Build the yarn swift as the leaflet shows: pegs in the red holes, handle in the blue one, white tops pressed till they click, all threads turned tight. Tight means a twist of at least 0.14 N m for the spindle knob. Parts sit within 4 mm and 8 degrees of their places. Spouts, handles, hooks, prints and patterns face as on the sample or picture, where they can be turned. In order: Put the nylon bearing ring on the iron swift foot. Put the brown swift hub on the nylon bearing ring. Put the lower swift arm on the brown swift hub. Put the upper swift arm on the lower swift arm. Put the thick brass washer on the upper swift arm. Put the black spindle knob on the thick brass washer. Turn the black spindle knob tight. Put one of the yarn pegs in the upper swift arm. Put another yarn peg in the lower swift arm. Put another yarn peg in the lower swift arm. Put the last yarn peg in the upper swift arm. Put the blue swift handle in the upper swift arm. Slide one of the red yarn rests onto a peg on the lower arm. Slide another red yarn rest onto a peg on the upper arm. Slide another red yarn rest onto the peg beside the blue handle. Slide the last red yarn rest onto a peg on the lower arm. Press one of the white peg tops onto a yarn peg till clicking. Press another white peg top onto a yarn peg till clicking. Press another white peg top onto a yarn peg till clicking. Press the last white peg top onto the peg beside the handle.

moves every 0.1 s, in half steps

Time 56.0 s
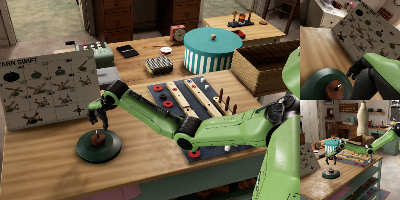C537 R459708482502600498428503570049t515515625i524578626m506579626r490540566e541677436

R549502527487530492500t500501500i500498500m500498499
R554510530487532490500t500508499i499494499m500496498r500500499
R556510531487534490500t500501500i500498500m500498500r500500501
R556510531489536492500t501508499i499495500m500495500r500500499
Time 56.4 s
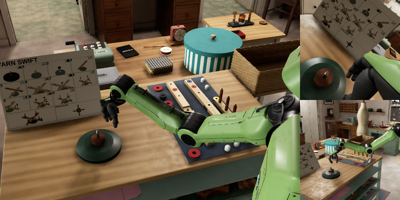C537 R471710488507599487449515585041t515519624i524574625m506575625r490540566e544677441

R556512531491536493500t500499500i500502500m500501500r500500501
R556512531491534493500t500498500m500502500
R556512529491534491500
R556510529493536493500
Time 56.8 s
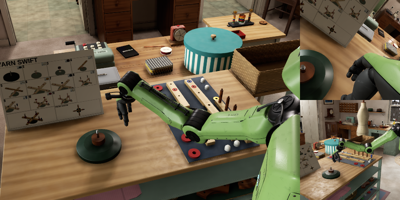C537 R483713494507597479474523594042t515518624i524576625m506576625r490540566e549677445

R556510531495536493500
R556510529495536493500
R558510529497536493500
R557510527499536494500
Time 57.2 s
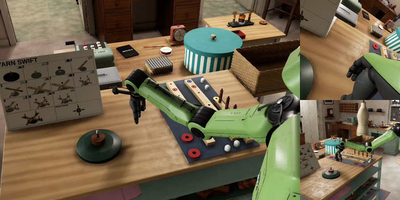C537 R495715501505596474502526597043t515518624i524576625m506576625r490540566e553677449

R557510527499536494500
R557510527499536494500
R557508527501536494500
R557510527503536494500
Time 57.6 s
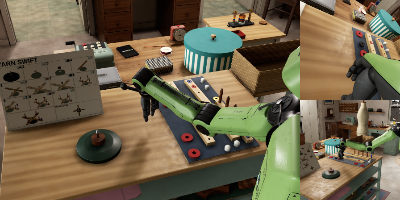C537 R506717506503596473526525593043t515518624i524576625m506576625r490540566e558676453

R559510527503536494500
R559510527505536495500
R557508525507536495500
R557510525507536495500
